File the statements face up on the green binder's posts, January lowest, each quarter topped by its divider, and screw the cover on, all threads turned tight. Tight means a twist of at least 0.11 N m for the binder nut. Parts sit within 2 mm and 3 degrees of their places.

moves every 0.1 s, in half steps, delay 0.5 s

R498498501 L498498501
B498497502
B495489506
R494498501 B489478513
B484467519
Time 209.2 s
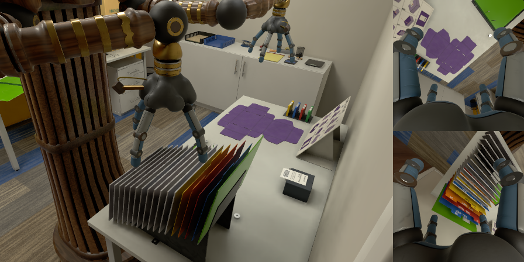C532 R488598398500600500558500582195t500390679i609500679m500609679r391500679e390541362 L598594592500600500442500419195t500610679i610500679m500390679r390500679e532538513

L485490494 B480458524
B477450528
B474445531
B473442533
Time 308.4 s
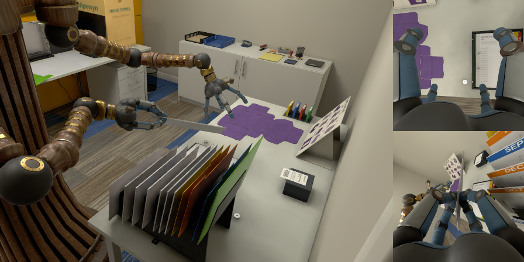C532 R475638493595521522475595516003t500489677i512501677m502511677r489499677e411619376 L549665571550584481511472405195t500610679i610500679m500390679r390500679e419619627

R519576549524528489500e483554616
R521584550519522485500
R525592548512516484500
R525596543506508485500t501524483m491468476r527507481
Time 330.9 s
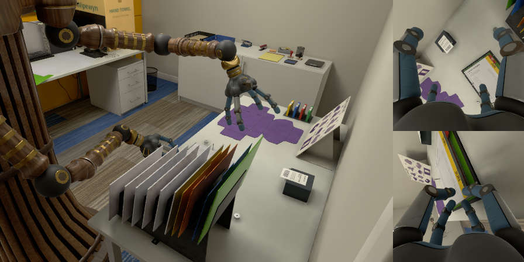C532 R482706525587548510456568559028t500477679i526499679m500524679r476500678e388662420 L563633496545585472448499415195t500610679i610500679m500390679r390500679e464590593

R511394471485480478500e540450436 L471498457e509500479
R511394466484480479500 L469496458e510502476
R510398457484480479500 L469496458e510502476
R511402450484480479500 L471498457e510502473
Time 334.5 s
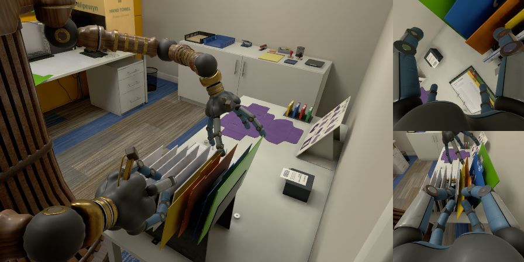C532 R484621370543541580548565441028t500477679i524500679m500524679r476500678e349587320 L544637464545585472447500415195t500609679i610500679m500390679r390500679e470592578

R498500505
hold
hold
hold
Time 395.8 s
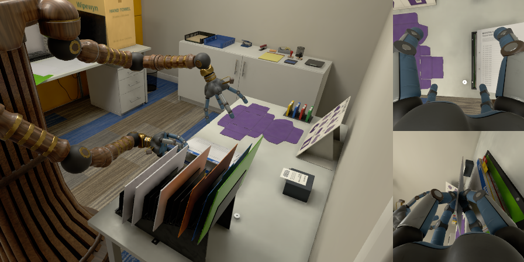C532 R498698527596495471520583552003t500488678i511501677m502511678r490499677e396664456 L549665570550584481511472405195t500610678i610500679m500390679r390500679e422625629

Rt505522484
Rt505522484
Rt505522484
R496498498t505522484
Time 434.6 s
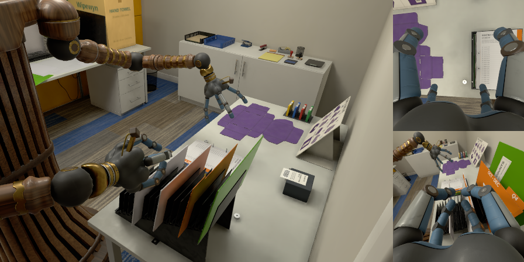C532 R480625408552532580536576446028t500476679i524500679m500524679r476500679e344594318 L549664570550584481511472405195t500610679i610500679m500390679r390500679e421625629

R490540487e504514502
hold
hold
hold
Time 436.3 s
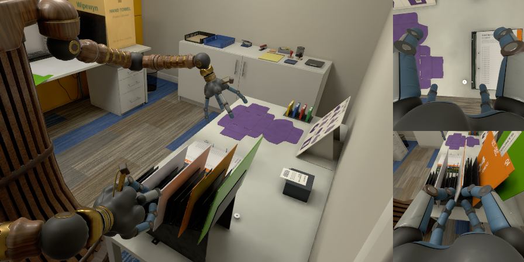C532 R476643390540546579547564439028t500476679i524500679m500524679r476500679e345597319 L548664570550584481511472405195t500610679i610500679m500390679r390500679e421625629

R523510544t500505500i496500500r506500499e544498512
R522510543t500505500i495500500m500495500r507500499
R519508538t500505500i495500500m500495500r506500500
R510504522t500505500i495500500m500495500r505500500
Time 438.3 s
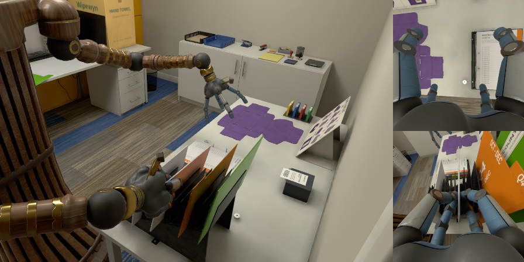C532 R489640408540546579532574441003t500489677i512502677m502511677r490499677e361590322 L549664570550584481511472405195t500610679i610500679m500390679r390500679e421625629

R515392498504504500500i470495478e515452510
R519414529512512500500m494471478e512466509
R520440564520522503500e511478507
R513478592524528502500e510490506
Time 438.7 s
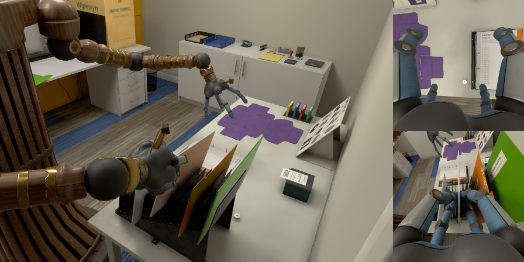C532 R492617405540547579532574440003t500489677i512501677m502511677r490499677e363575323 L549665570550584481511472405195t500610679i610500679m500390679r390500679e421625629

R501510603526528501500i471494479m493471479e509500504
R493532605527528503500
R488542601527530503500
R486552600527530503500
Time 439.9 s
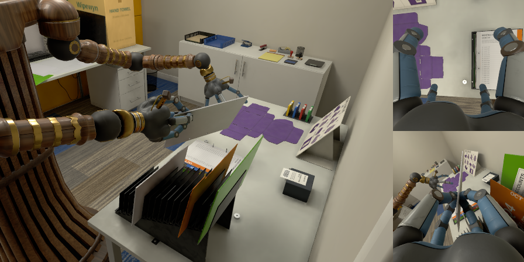C532 R497611452573520565501595469003t500489677i512501677m502511676r490499677e382564333 L549664571550584481511472405195t500610679i610500679m500390679r390500679e421625629

R484572581526528501500e565642599
R485572580525528500500e552640604
R486574577527528499500e535650614
R488576576527528499500t501523484i471491479m490472480e521646622
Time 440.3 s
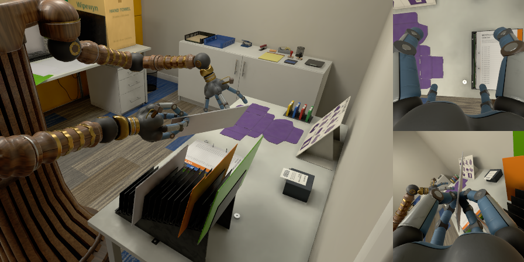C532 R495625471585511551494599488003t500489678i512501677m502511676r490499677e399589345 L549664570550584481511472405195t500610679i610500679m500390679r390500679e421626629

R489580573527528499500e507636630
R490582572527528499500e496624635
R492584571529528498500e487612639
R493588568528528496500e480598640
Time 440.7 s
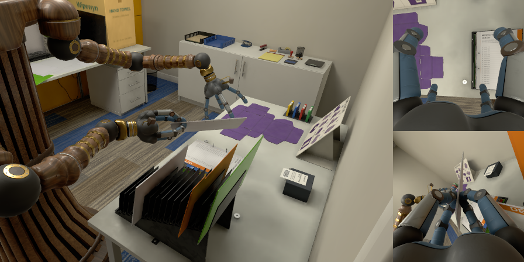C532 R493641488594505534492599508003t500489677i512501677m502511677r490499677e411619367 L549665571550584481511472405195t500610679i610500679m500390679r390500679e421625629

R495592565526528497500t501523484i472490479m489473481r532505475e474582641
R498594561526526497500t501523484e471566639
R501596555524524498500t501523484e471550631
R501586543518518499500t501523484i472489480m488473481e474532609
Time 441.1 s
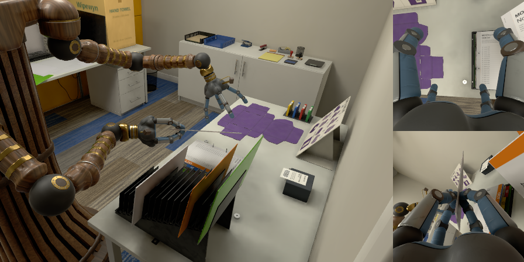C532 R493658503599500514496595529003t500489678i512501677m502511677r490499677e411646395 L549664571550584481511472405195t500610679i610500679m500390679r390500679e421625629

R502568529512512498500t501523484e481518580
R501538513506506499500t502523484
R498514504t502523484
Rt502523483
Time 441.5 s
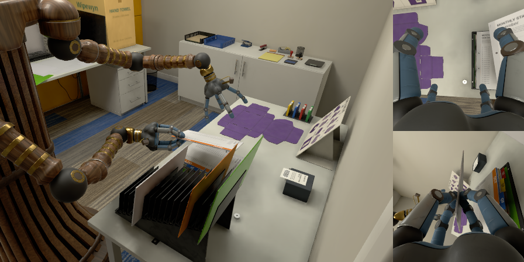C532 R493678516600498493505588547003t500489677i512501677m502511677r490499677e405660424 L549664571550584481511472405195t500610679i610500679m500390679r390500679e421625629

Rt502523483i472488479m487473481
Rt502523483r533505474
R497498499501500497500t502523483m487474481
R503500505t502523484i472488480
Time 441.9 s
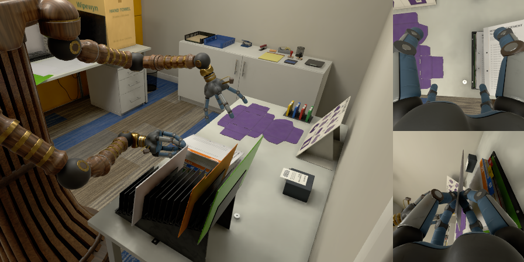C532 R494691522599499484510584553003t500489678i512501677m502511677r490499677e402663435 L549665571550584481511472405195t500610679i610500679m500390679r390500679e421625629

R514510524501504497500t502524484
R521518534501506497500t502524484m486474482
R516522528t502524483i472487480r533506474
R507518517t502524483
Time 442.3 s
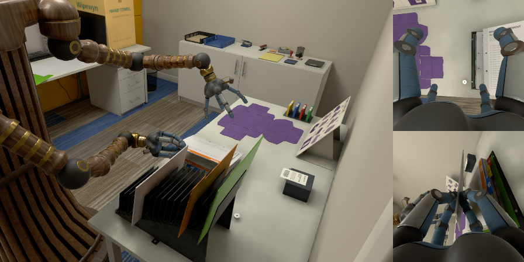C532 R494691522599499484509584553003t500489677i512501677m502511677r490499677e402663434 L549664570550584481511472405195t500610679i610500679m500390679r390500679e421625629

R500514504t502524483
R496508498t502524483
R493502495t502524483m485474482
R494498497497502499500t502524483i473486480
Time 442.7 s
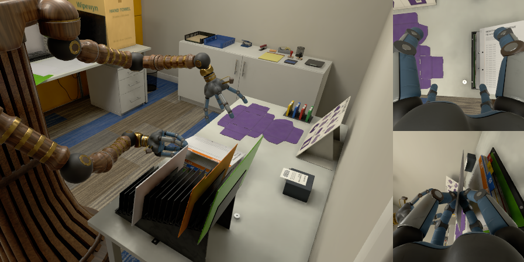C532 R498694527598498481512584553003t500489678i512501677m502511677r490499677e402661445 L549665571550584481511472405195t500610679i610500679m500390679r390500679e421625629

R498498501492502502500t502524483
R499496503493500504500t502524483m485475482
R500496500497500502500t502524483
Rt502524483
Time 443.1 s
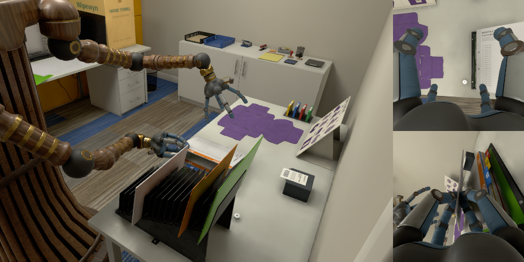C532 R498697528598498482512584553003t500489678i512501677m502511677r490499677e401662447 L549664570550584481511472405195t500610679i610500679m500390679r390500679e421625629

Rt502524483i473485480m484475482r533507474
Rt502524483
Rt502524483
R496496498t502524483
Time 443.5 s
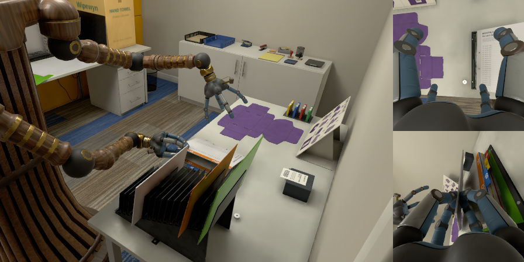C532 R498697528598500481509586550003t500489678i512501677m502511677r490499677e402661447 L549665571550584481511472405195t500610679i610500679m500390679r390500679e421625629

R495494496t502524483
Rt502524483m483475482
Rt503524483i473484480
Rt503524482
Rt503524482
Rt502521485i477486483m491477484r529506478
Rt501509495i490496494m496491495r513503492
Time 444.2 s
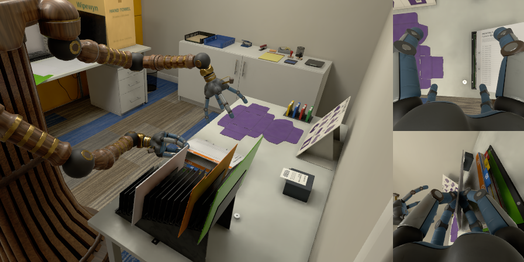C532 R498697528598500481509586550003t500489678i512501677m502511677r490499677e402661446 L549665571550584481511472405195t500610679i610500679m500390679r390500679e421625629

Rt500499500i501500500m500501500r499500500
Rt500499500r499500500
R497498499500500500500t500499500i501499500m500501500r499500500
R497498499t500499499i501499499m499501499r499500499
Rt500496499i504499499m499504499r496500499
Rt500490500i510499500m498510500r491501500
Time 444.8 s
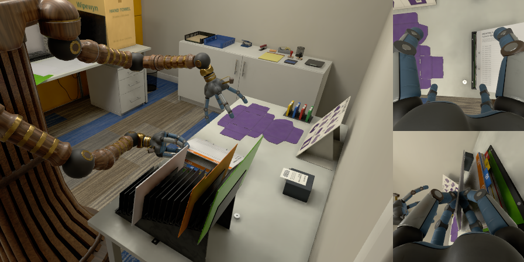C532 R498697528598500481510586550005t500488678i513501677m502512677r489498678e402661446 L549664571550584481511472405195t500610679i610500679m500390679r390500679e421625629

R497498499i512498501m498511501r491501501
Ri507499502m497510501r493501501
Rt500499501m497506501
hold
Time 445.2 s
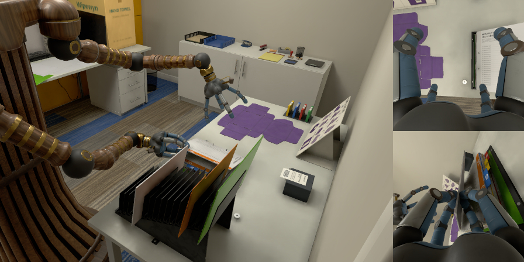C532 R498697528598500481509586550011t500485678i516501677m502516677r486499678e402661446 L549664570550584481511472405195t500610679i610500679m500390679r390500679e421625629

Rm499503501
R494502501502496508500m499502502
R488506502506490519500
R485506502509488525500i499500500m500500501
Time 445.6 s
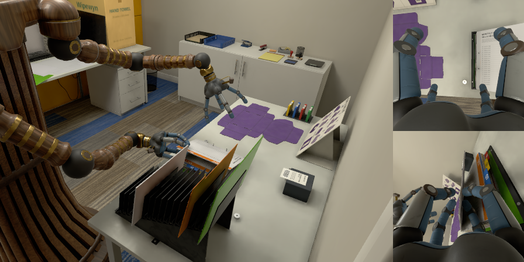C532 R498697528598500481509586550030t500476679i526500679m500526678r477500678e402661446 L549664570550584481511472405195t500610679i610500679m500390679r390500679e421625629

R484504504509488525500m500498500
R484504504509488525500m501496499
R486506503510486526500i498499499e503500464
R486506503510486526500m501497499e504498466
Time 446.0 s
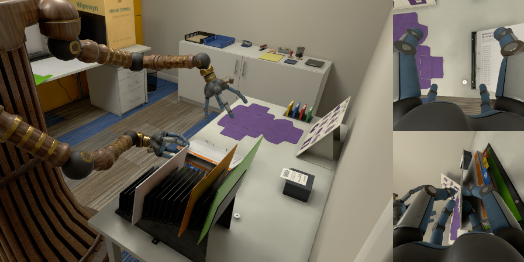C532 R497698528598508485501585552032t500476679i527500679m499528680r477500678e402662442 L549665571550584481511472405195t500610679i610500679m500390679r390500679e421625629

R487504505510488526500i498499499m500497499
R485506506510488526500
R483506503509486525500
R465502483505490518500
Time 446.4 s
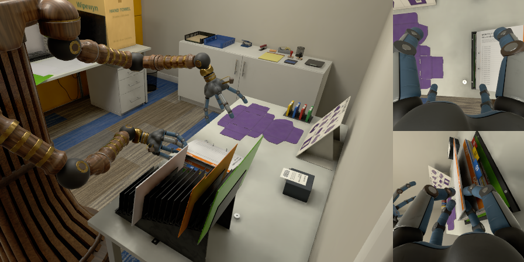C532 R494701530596528495479579557030t500476679i527500679m500526680r477500678e401664433 L549664571550584481511472405195t500610679i610500679m500390679r390500679e421625629

R444496463
R451474461498496497500
R474444471494492490500i499500500
R497420479488486484500e527470459
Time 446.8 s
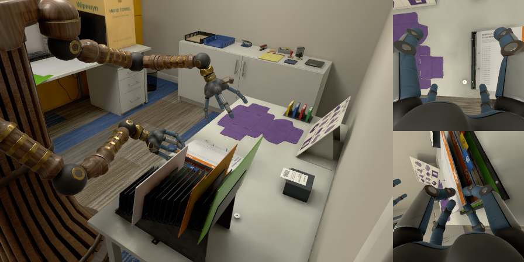C532 R491703532588546507459569560028t500476679i526500679m500524679r477500678e401664426 L549665571550584481511472405195t500610679i610500679m500390679r390500679e421625629

R508408482485480481500e539456455
R510406476482478480500
R506410467481478479500
R502416455481476479500
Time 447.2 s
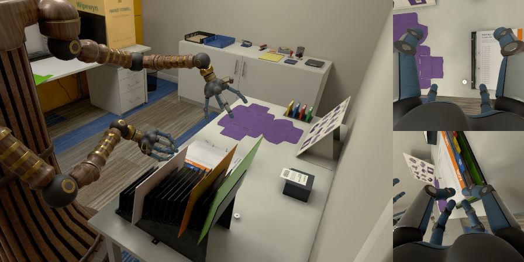C532 R482697525588546511456570557027t500476679i525500678m500523679r477500678e397667415 L548664570550584481511472405195t500610679i610500679m500390679r390500679e421625629

R498420448481476479500
R497424442482476480500
R496430436480476481500
R492434429480476481500
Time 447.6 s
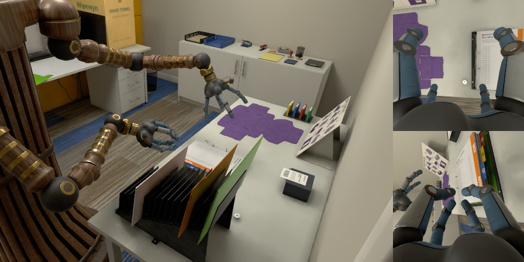C532 R484677520591535520459582540027t500476679i524500679m500523679r477500678e404657403 L549665571550584481511472405195t500610679i610500679m500390679r390500679e421625629

R489438424480476481500
R488442417480476481500
R486446414480476481500
R485450412478474482500
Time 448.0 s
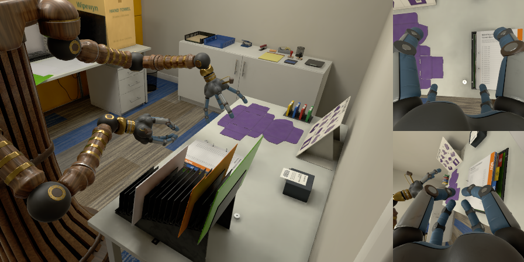C532 R484661508591525533467592520027t500476679i524500679m500523679r477500678e406643382 L549664570550584481511472405195t500610679i610500679m500390679r390500679e421625629

R484454410478474482500
R482458407479476484500
R480462403478476485500
R480468403478474485500
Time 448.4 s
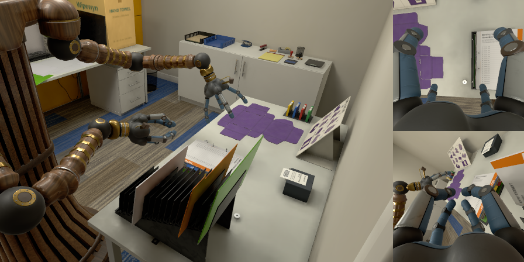C532 R481648491587519545479598500027t500476679i524500679m500523679r477500678e401624357 L549664570550584481511472405195t500610679i610500679m500390679r390500679e421625629

R480472403478474485500
R479476402476474486500
R478480400476474486500
R476484401476476486500
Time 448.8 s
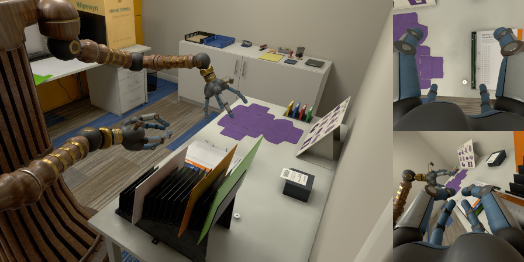C532 R477639472580517558493598481027t500476679i524500679m500523679r477500678e386601336 L549664570550584481511472405195t500610679i610500679m500390679r390500679e421625629

R476488401477476488500
R475494404475474489500
R476500405475474489500
R477506407475476489500
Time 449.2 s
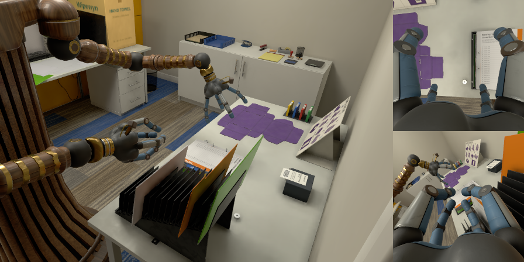C532 R472634451570521569508593464027t500476679i524500679m500523679r477500678e363588323 L549664570550584481511472405195t500610679i610500679m500390679r390500679e421625629

R475512408475476489500e445536497
R474522414475474489500e457526497
R472532419475474489500e472520500
R473546428476476490500
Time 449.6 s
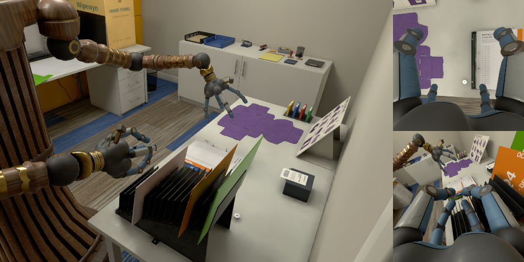C532 R465633431558529576524583450027t500476679i524500679m500523679r477500678e342590317 L549664570550584481511472405195t500610679i610500679m500390679r390500679e421625629

R472558438479480491500
R475562457485486494500
R481556474492494498500
R490536487
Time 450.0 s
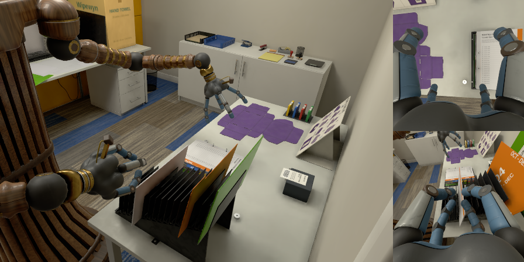C532 R459639412547539580541570442027t500476679i524500679m500523679r477500678e331595317 L549664570550584481511472405195t500610679i610500679m500390679r390500679e421625629

R495514496
hold
hold
hold
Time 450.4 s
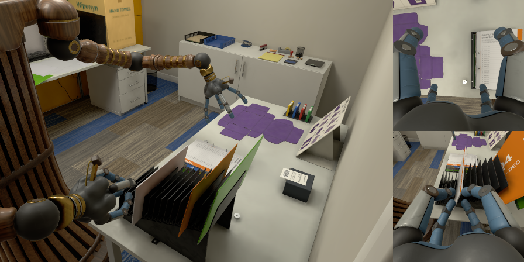C532 R454652403540545580551561439027t500476679i524500679m500523679r477500678e326602317 L549664570550584481511472405195t500610679i610500679m500390679r390500679e421625629

hold
hold
R500500500
hold
